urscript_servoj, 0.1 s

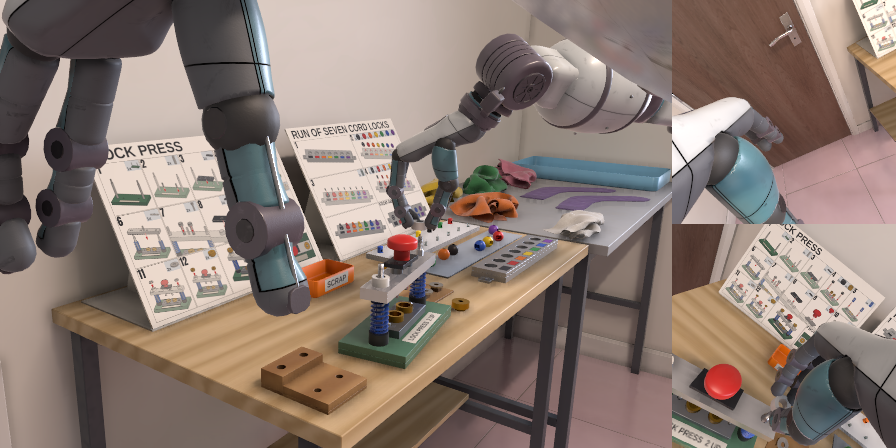R joints 135 66 -87 122 66 -76 59, 714 -263 168, 1 0 -100, 100 0 1, 14, tips 22 41 153, 34 75 155, 9 75 155. L joints 133 85 -64 123 86 -88 37, 597 428 307, 0 0 -100, -100 0 0, 119, tips 22 14 152, 30 -130 154, 6 -130 154. Torso joints 268. Base. Camera 396 625 387, 45 -86 -24, -88 -47 2
servoj([2.3597, 1.1440, -1.5266, 2.1324, 1.1603, -1.3334, 1.0352]) # right
rq_move(225) # right
set_thumb([0.022, 0.041, 0.153]) # right
set_index([0.034, 0.075, 0.155]) # right
set_middle([0.009, 0.075, 0.155]) # right
servoj([2.3213, 1.4870, -1.1103, 2.1389, 1.4956, -1.5319, 0.6446]) # left
rq_move(0) # left
set_thumb([0.022, 0.014, 0.152]) # left
set_index([0.030, -0.130, 0.154]) # left
set_middle([0.006, -0.130, 0.154]) # left
set_torso([0.268])
set_base([0.000, 0.000, 0.0000])

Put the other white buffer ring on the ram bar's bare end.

servoj([2.3556, 1.1470, -1.5271, 2.1363, 1.1635, -1.3354, 1.0356]) # right
rq_move(255) # right
set_thumb([0.022, 0.049, 0.151]) # right
set_index([0.033, 0.071, 0.153]) # right
set_middle([0.009, 0.070, 0.153]) # right
servoj([2.3217, 1.4871, -1.1101, 2.1395, 1.4951, -1.5329, 0.6446]) # left
